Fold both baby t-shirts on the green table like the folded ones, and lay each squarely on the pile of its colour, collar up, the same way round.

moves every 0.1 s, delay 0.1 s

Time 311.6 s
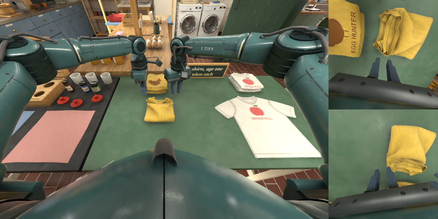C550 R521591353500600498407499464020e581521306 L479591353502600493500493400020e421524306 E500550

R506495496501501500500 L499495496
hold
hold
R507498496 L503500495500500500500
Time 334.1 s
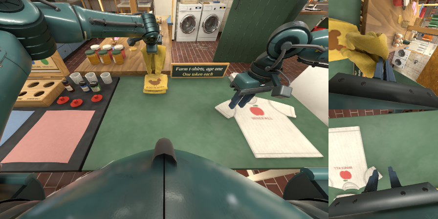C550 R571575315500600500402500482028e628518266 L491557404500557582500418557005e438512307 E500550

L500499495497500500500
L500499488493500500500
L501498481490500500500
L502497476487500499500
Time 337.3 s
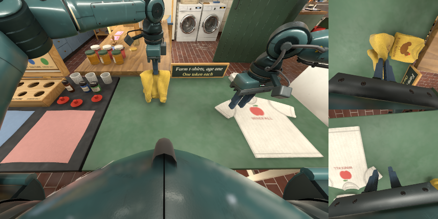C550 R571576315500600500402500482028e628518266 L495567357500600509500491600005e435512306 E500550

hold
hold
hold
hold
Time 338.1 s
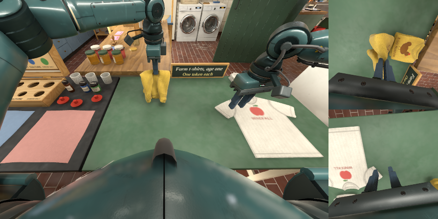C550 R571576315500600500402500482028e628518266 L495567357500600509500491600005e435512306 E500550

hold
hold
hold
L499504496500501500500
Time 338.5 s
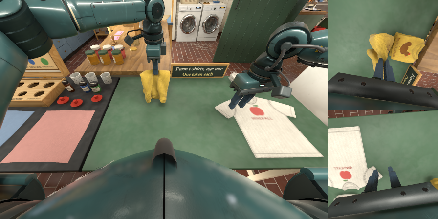C550 R571576315500600500402500482028e628518266 L495567357500600509500491600005e435512306 E500550

L499509492500503500500
L498513486500504499500
L497514482499504499500
L496513478499505500500
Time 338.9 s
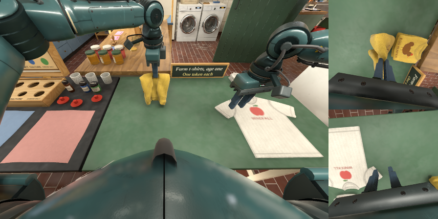C550 R571576315500600500402500482028e628518266 L494571353501600509504491600005e430513306 E500550

L496511476500505500500e485498496
L496509475500505500500e485496495
L496507475499504500500
L496508475499504501500
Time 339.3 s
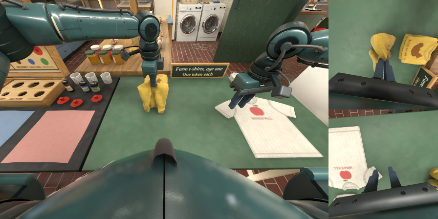C550 R571576315500600500402500482028e628518266 L492576343502600509511491599005e424512304 E500550

L496509475500504501500
L496510476
L496512477500501500500
L496514478500501500500
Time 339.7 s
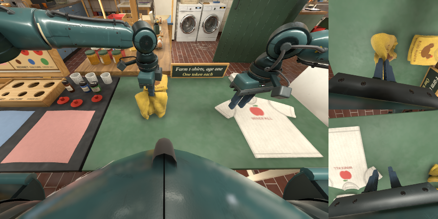C550 R571576315500600500402500482028e628518266 L490580333501600509515491598005e419513303 E500550

L497515478
L497515479500501500500e494502498
L497516479501501500500e495501498
L497517480502501500500e494501498
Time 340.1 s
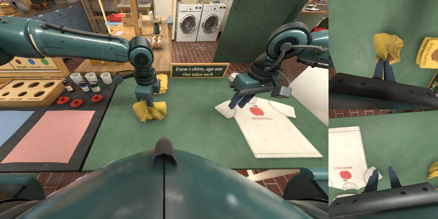C550 R571576315500600500402500482028e628518266 L489586323501600510517490598005e416514302 E500550

L497516482502500500500
L497513487502500500500
L499509491
L500507492501501500500e497507501
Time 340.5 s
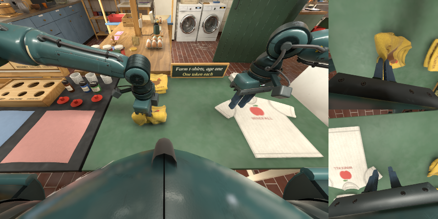C550 R571575315500600500402500482028e628518266 L488592316502599513517487598005e415515302 E500550

L505507490500503500500e494539506
L504507490501503500500e490574506
L495508495502499500500e487587497
L490513494503497500500e491573490
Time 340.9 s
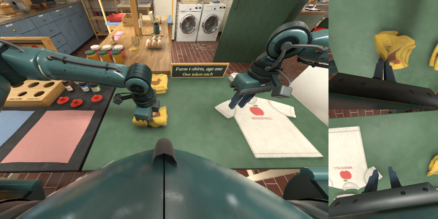C550 R571576315500600500402500482028e628518266 L489595313503599514520485597005e411540303 E500550

L492518488504498500500e496562486
L496519484505500500500e499555484
L497519484505500500500e500546483
L498516487505500500500e500532486
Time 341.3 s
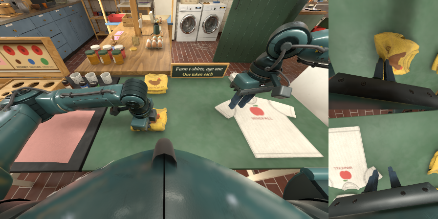C550 R571576315500600500402500482028e628518266 L486601308504598521517479596005e410564296 E500550

L499512490504500500500e499520490
L500507495e499512494
L500502498501500500500e499503498
L500500500e499500500
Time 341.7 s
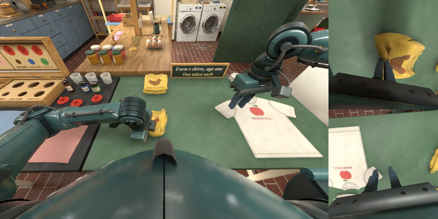C550 R571576315500600500402500482028e628518266 L486606305504597525516474595005e410569293 E500550

hold
hold
hold
hold
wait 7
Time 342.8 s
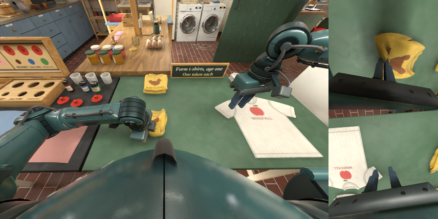C550 R571576315500600500402500482028e628518266 L486606304504597526516474595005e410569293 E500550

hold
L500501498499502500515
L500502497499504500521
L500502496500504501500
L499500496500503501500
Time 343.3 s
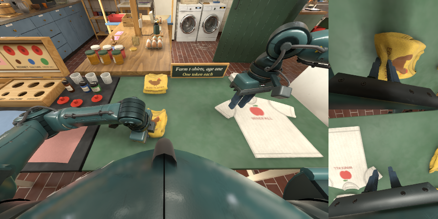C550 R571576315500600500402500482028e628518266 L486606303505597525520475595026e410569293 E500550

L499498495499503501500
L498495494498503501500
L499489494497505502500
L498483495496508502500
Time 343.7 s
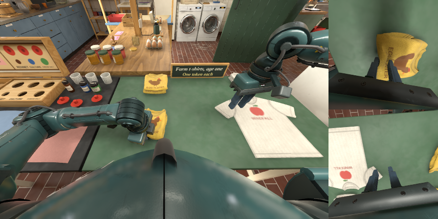C550 R571576315500600500402500482028e628518266 L485604301504597522526478594026e410568294 E500550

L497478498495511502500
L496476499494512503500e499477510
L498483500496508502500e499481508
Le500492503
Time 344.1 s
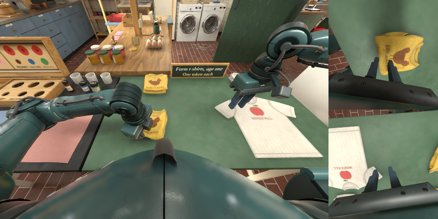C550 R571576315500600500402500482028e628518266 L484595300503599515540485590026e409561297 E500550

hold
hold
hold
R495501499500504500500 L499499500500503501500
R489501497499508500500 L497497501499508501500e494488501
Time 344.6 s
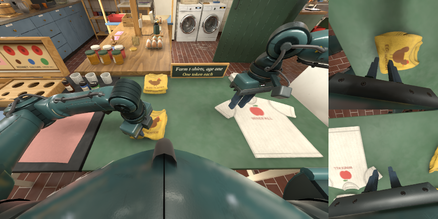C550 R570576315500600500401500484028e628518267 L484595300503599515542485589026e409560297 E500550

R482501496499512501500 L495494501499513500500e489481500
R478501496499515501500 L494493501499517500500e488484498
R476502495499517501500 L495492501498519501500e490489498
R476502495499517501500 L495492501498519501500
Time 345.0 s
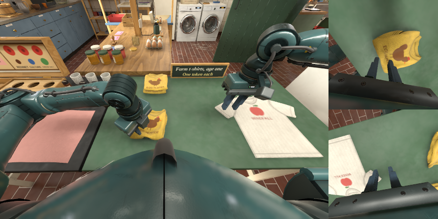C550 R561576314499600499400499505028e624515272 L481592301505599512562487578026e405554297 E500550

R478502495499517501500 L495493501499519500500
R478502495500517502500 L494493501499519500500
R478502496500517502500 L494493501498519501500
R478502496499517501500 L495494501498519501500
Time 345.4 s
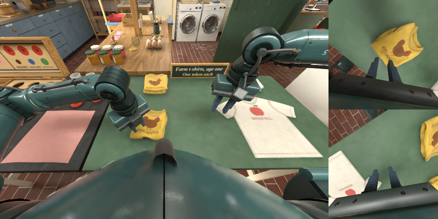C550 R551577312497600499405497530028e620513277 L479589301507599508581489557026e402552295 E500550

R479502496499517501500e486491512 L495495501499518501500
R479502495499518501500 L494495501499519500500
R480502495499518501500 L495495501499519500500
R481502496499517502500 L495496502498519501500
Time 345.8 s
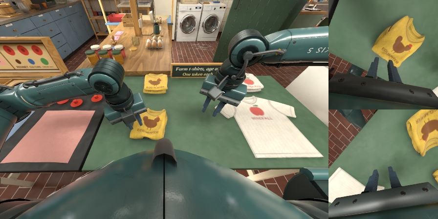C550 R542578310496600499416497553028e614509283 L477587302508600505594491533026e399550294 E500550

R482503496499517502500 L495497502498519501500
R482503496499517501500 L495498501499518501500
R483502496500516501500 L495499501499518501500
R485502497500515501500 L496499501500519500500
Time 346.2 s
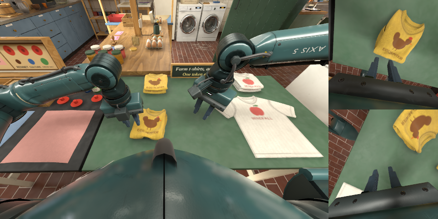C550 R535579308494600500431496572028e609508287 L475586302507600500600493506026e398549293 E500550

R487502497499512501500 L496500502501519500500
R488502497499510501500e489494506 L496500501501519500500
R489502497499509501500 L496500501501519500500
R489502497499509501500 L497500501502518499500
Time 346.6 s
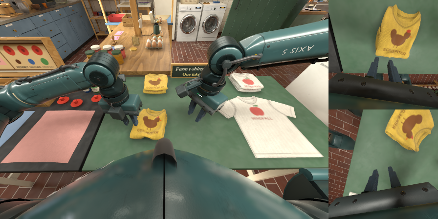C550 R529580307492600500444496583028e605506289 L473586303507600500597493478026e397549292 E500550

R489502497499509500500 L497500501502518499500
R489502498499509500500 L497500501502519499500
R490502498499509501500 L497500501502519500500
R490502497499508501500 L497500502502519500500
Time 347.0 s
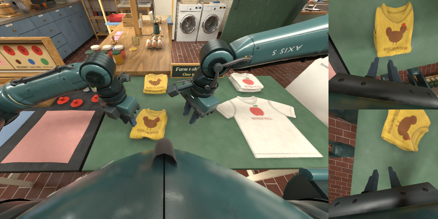C550 R525581306492600499456497590028e601505292 L472586303509600501587493452026e395549290 E500550

R490502497499508501500 L497500502502519499500
R490502498499509501500 L497500501502518499500e494496496
R490503498499509501500 L497500501502519500500
R491503497499509500500 L497500502502519500500
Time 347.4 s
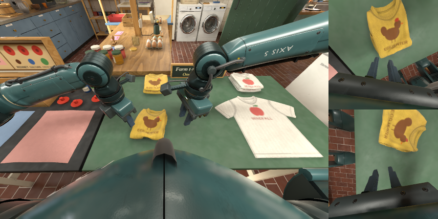C550 R520582305490600499468498595028e597504294 L470586304509600501570494429026e393548289 E500550

R491503497499509500500 L497500502501519499500
R491502498499509501500 L497500501501518499500
R491502498499509501500 L497500501502518499500
R492503497500509501500 L497500502502519500500
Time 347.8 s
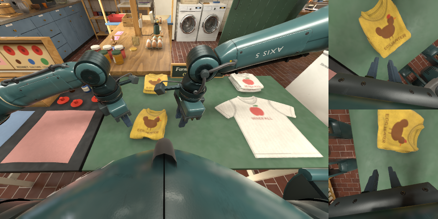C550 R516583304490599499481499598028e593504296 L469586305511599500548495413026e392548287 E500550

R491503497500508500500 L497500502502519500500
R492503498499508500500 L497500502502519499500
R492502498499509501500e491496502 L497500502502519499500
R492503498499509501500e492497502 L497500502502519500500
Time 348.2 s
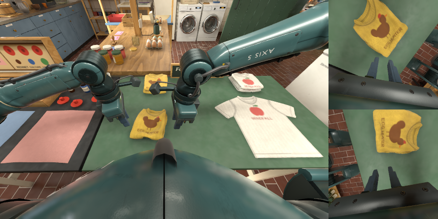C550 R513585302489599500494500600028e590503297 L468586306512599500522498402026e390548286 E500550

R492503498499509501500e492497502 L498500501502518500500
R493503498499509500504 L497500501502518499506
R495502498499507500500 L498500501501515499500
R496501498500505501500 L498500501501511500500
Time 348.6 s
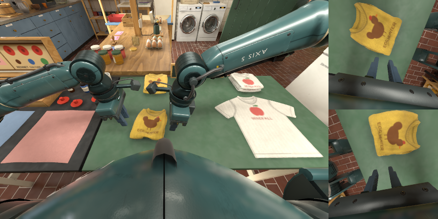C550 R510586302488599500506501600032e586502298 L467586306512599500496500400032e390548285 E500550

R498501499500503501500
hold
L500500500500500500500
hold
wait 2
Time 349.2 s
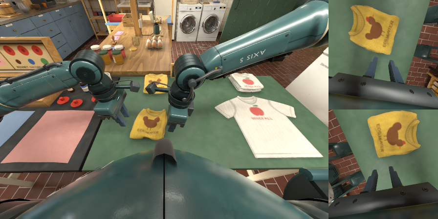C550 R509586301488599500508501600032e586502298 L467586306512599500492501400032e390548285 E500550

R497504500502499500500 L501505498502499499500
R493510500504498500500 L502511496504499499500
R488516499507497501500 L503517492506498498500
R485520499509496502500 L503520491508496498500
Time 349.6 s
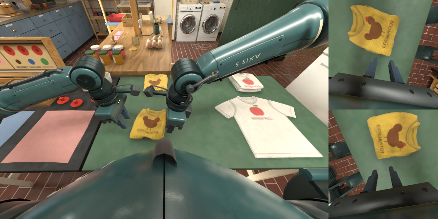C550 R507590301487599506506495600032e582502300 L468590304514599505493506400032e388550283 E500550

R484522498510496502500 L504522489509496498500
R484521498510496502496 L504521490509497498496
R487517498508497502500 L503518492507497498500
R491512499505498502500 L502513494505498498500
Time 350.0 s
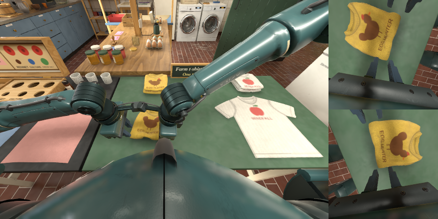C550 R500598300484597518501482598028e571504303 L469599300517597518499518402028e386554279 E500550

R495507500503499501500
Re495498500 L501502499
hold
hold
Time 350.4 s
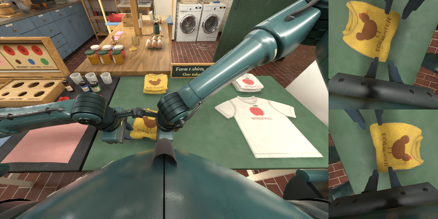C550 R499600300482596521500479598028e569504303 L470600299518596520500520402028e386556278 E500550

R500507500 L500507500
R500514500 L500514501
R500518500 L499518501
R500516501 L499517501
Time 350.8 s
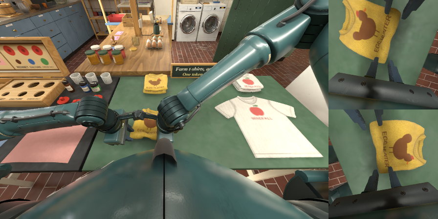C550 R499605300483596521500479598028e568507305 L470605300518596520500520402028e386558277 E500550

R500510501 L500511499
hold
L500500500
R500500500
R500501500
R500504500 L500503500
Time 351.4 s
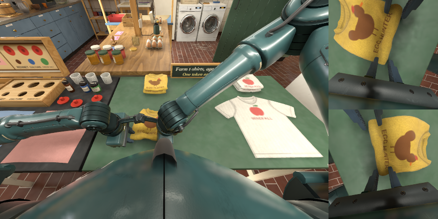C550 R499607301482596521500479598028e567510306 L470608300518596520500520402028e386559276 E500550

R500507500 L500507500
R500506501 L500507500
R500503501 L501504501
R500502500 L501502501
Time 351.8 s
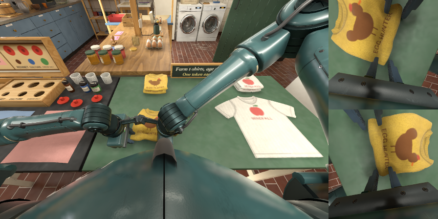C550 R499610301482596521500479598028e566511306 L470610300518596520500520402028e386560276 E500550

R499502500500500500494 L500502500500500500495
R499502501 L500502501
R500502502500500500492 L500502502500500500494
R500502502
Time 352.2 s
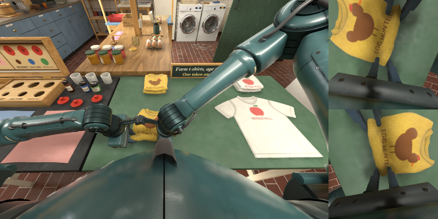C550 R498610301482596521500479598018e566512307 L470610300518596520500520402019e386560276 E500550

R500502503500500500496 L500502502500500500494
hold
R500501502500500500495 L500501502500500500495
R500501503 L500501502
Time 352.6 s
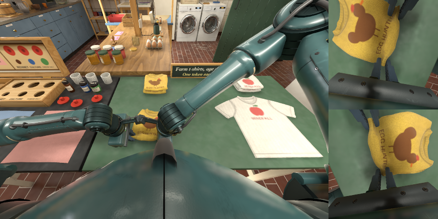C550 R498611302482596521500479598010e566512307 L470611301518596520500521402010e386560276 E500550

R500502503500500500495 L500502502
R500501503499500500495 L500502502
R500501502 L500501502
R500502502 L500502502
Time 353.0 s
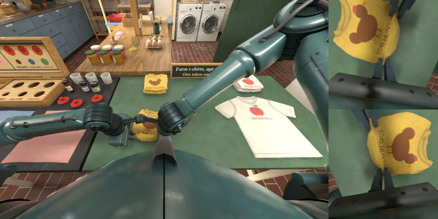C550 R498611303482596520500479598007e567512307 L470611302518596521500521402008e386560276 E500550

hold
L500502501499500501495
hold
hold
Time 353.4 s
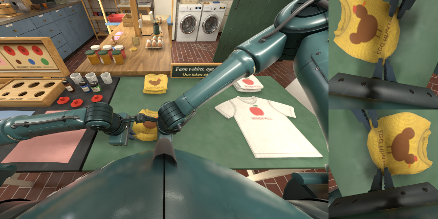C550 R498611303482596520500480598007e567512307 L470611302517596520500520402005e386560277 E500550

L500502500500500500500
hold
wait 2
R501495501501500499500 L499495501
R501488502502500499500 L499488502501500501500
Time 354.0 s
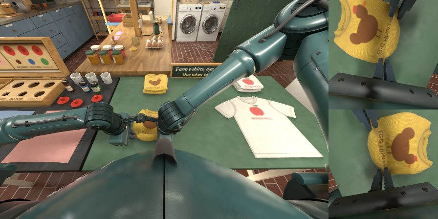C550 R498611303482596520500480598007e567512307 L470610302518596520500521402005e386560277 E500550

R501479504502500499500 L499479504502499501500
R502472505502500499500 L500472505502499501500
R503469507502500499500 L500469507502500501500
R502470507501500499500 L500469508
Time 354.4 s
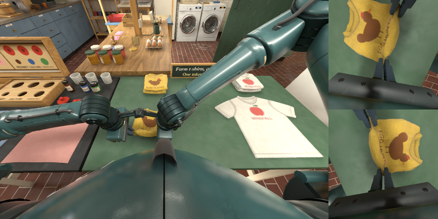C550 R499601305484596523500476597007e570504303 L469601304516596523500523403005e387556280 E500550

R502470509e509481489 L500470509
R502470511500500499500 L501471511
R502471513 L501471512500500501500
R502472514 L501471514
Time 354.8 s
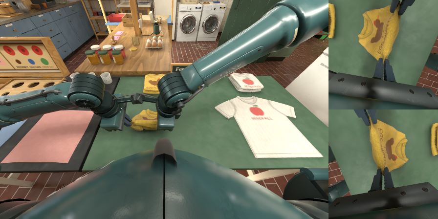C550 R500588309485596523499476597007e575497299 L470588308515596523500524403005e389550284 E500550

R502473515501500499500 L501472515
R502473515 L502473515500499500500
R502474516 L502474516500499501500
R503474518 L502474518
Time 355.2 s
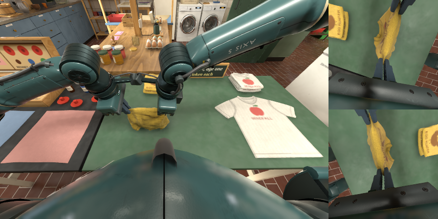C550 R501576315486596524499476597007e579495296 L470576314514596523500523403005e392545289 E500550

R503475520500501499500 L502475520
R503476520 L503476520
R503478522500500499500e502496496 L503478522
R504480524 L503481524501500501500
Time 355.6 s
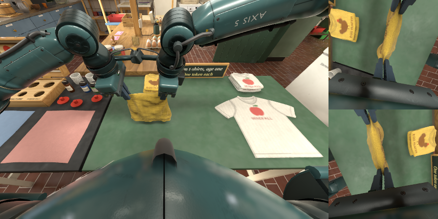C550 R502566323487596524500476597007e581493295 L471566323513596523500523403005e397540293 E500550

R503483526502500500500 L503483526502500501500
R503485527503500500500 L503485528503500500500e510489508
R504486529503500500500 L503487529503499500500
R503488530503500500500 L503488529503499500500
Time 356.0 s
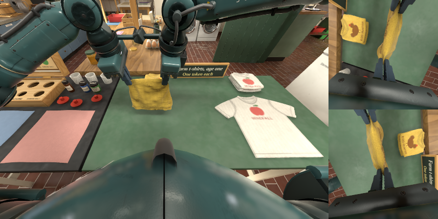C550 R504558335488596526500474596007e581493295 L473558334512596526500526403005e402535297 E500550

R503490531503500500500 L503490530503500500500
R503492529503500500500 L503492530503500500500
R503494524 L503495524503500500500
R502497518502500500500 L502496518
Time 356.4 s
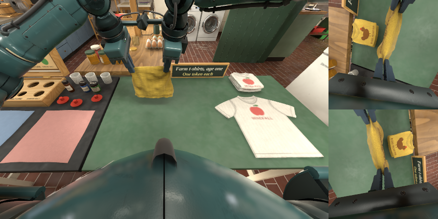C550 R505554347487595529500470596007e579495297 L474554347512595529500529404005e407533300 E500550

R501499509 L501498509
R500500503
hold
hold
